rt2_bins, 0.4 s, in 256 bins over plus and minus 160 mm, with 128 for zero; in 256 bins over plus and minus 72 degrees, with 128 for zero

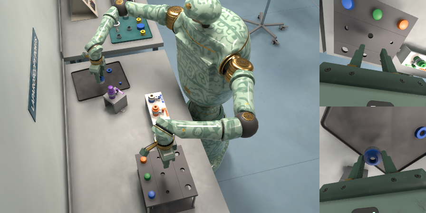R 514 -346 88, 0 2 -100, -71 -70 -1, 42. L 538 360 232, 0 1 -100, -23 -97 -1, 40. Base. Camera 864 849 1254, -34 -55 -76, -85 53 0

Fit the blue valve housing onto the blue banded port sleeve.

0 128 128 128 128 128 128 184 128 128 128 128 128 128 163 120 183 110
